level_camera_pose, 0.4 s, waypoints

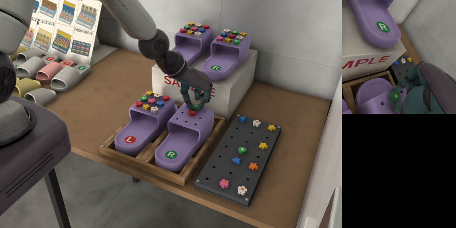R 73 570 820, 3 100 0, 98 -3 18, 8, tips 15 29 124, 16 61 126, 6 44 68, -10 41 61, -22 40 55. Base. Camera 656, 0 59 80, 100 0 0
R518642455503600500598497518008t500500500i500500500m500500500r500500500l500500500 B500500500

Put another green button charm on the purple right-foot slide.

R519643455503600500598497518000t501504499i501495499
